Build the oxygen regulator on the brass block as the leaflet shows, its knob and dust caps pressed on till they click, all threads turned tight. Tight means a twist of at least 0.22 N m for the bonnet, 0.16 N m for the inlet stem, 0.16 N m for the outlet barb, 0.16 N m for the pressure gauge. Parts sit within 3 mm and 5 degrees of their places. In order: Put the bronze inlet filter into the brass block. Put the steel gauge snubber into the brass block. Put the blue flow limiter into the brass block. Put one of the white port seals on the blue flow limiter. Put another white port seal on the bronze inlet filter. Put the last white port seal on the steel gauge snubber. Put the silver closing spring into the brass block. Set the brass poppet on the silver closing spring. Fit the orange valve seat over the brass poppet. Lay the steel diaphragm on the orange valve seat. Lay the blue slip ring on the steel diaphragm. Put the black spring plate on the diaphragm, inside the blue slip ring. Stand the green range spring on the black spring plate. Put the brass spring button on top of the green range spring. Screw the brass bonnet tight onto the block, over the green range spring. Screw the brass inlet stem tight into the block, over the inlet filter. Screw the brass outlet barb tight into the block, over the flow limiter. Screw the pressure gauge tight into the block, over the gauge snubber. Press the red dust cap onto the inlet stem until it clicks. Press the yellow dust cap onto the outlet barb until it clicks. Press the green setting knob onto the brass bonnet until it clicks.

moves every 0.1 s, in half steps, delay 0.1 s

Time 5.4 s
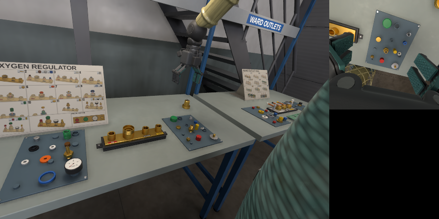C527 R535547431500600500589499545112e586411356

hold
B500500506
B499500521
R496500498 B499500539
R493500497 B499500551
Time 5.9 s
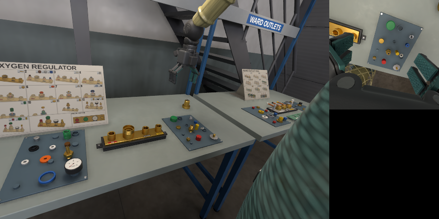C527 R528547429500600500587500548112e583411356

B499500554
B498500547
B499500532
hold
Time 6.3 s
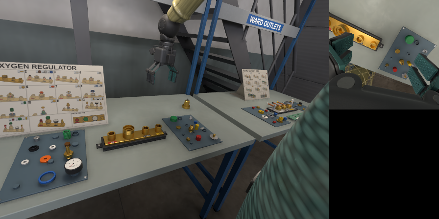C527 R503548419501600500580499561112e568411355

R504500502
R504500502
hold
hold
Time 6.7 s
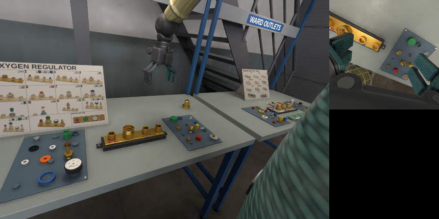C527 R501547419500600500579500562112e565411355

hold
hold
R492492496
R480486487
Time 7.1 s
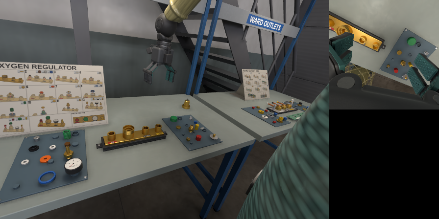C527 R501547419500600500579500561112e566411355

R457494471500502500500
R435508456500502500497
R417518447500502500500
R409522442498504501489
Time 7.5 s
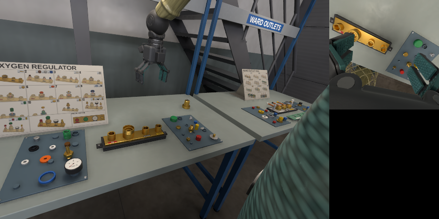C527 R491547412500600500580499561109e560411351

R408524441
R408528441500504500487
R408530441
R408534441501502502491e442534485
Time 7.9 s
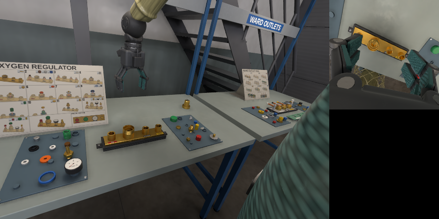C527 R471553399501600500581499558088e545417345

R411536441499502503500e454536506
R413538445499504503500e461540521
R413540445e460544526
R412544443498502501500e461550535
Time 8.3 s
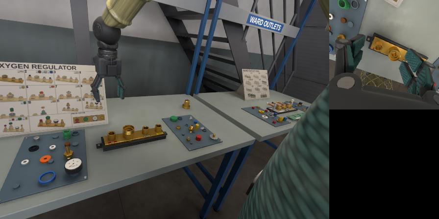C527 R451561387501600500583499556081e534425344

R413548445498502501500e461558543
R417554447499504503500e457564536
R422560451e454570533
R426566453501502502500e455578541
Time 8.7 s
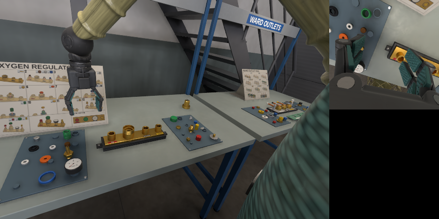C527 R433572376501600500584500555081e524437351

R437570460e460580545
R451572470499502503500e466576539
R468568480499502503500e474566534
R483558489e480550520
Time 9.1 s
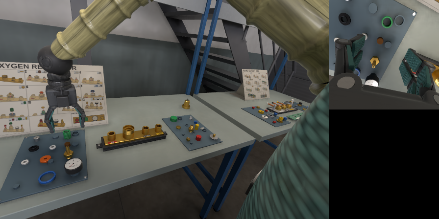C527 R420587368501600500584500554081e515454359

R495542496e487530509
R500530500
R501518502
R501510502
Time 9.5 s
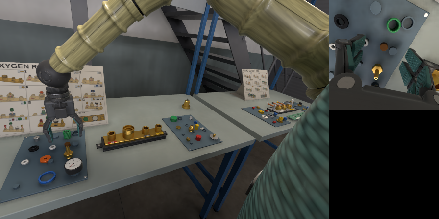C527 R419595367500600500584500554081e512462362

hold
hold
hold
R501510497500500500460e497510507
R501520494500500500460e496518512
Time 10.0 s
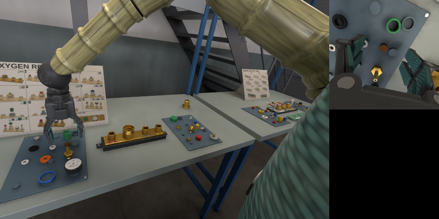C527 R419596367500600500584500554081e512462362

R499528496500500500460e499526520
R499526498500502500466e498526518
R500520500e497518509
R502514499500500500500e496508501
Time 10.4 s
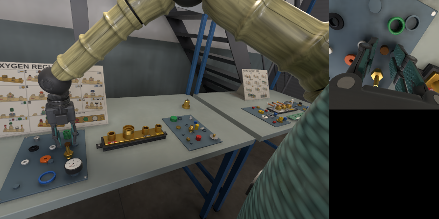C527 R419601366500600500585500553033e511467366

R501508497
R499504498500500500476
hold
hold
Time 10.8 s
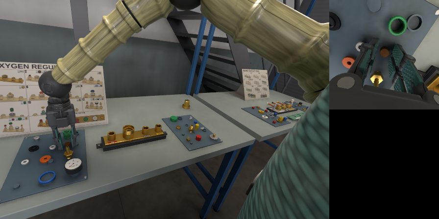C527 R419603366500600500585500553022e510468365

hold
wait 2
R501486502
R504470502
R521454506
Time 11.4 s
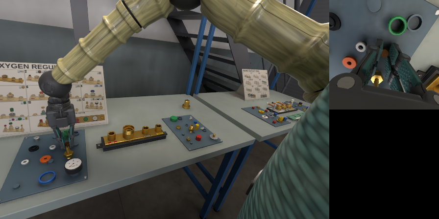C527 R419603366500600500585500553016e511468365

R542448508
R565448519
R583456524e564436527
R594466526
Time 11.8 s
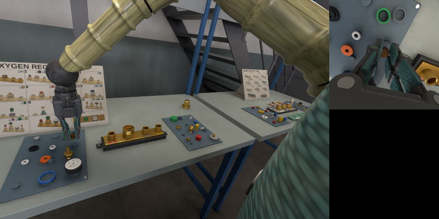C527 R427593368500600500585500553016e518456367

R596474525
R588482524
R576488521
R563494519e542478520
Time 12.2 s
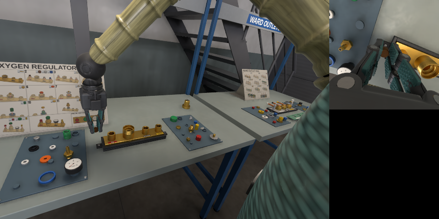C527 R447587374499600500585501553016e532444371

R548500514
R532504508
R518506502
R508508502
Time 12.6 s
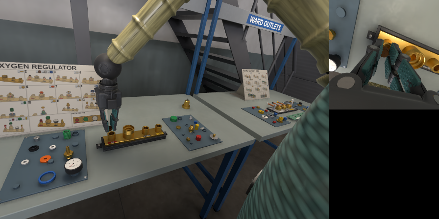C527 R458586377500600500585500553016e539440374

R501508502
hold
hold
hold
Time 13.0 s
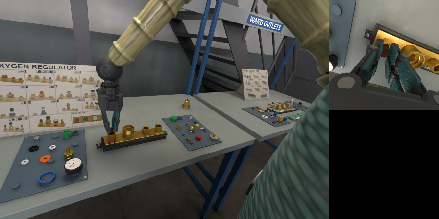C527 R459588377500600500585500553016e539441375

hold
hold
R501510502
R501520502500498500500
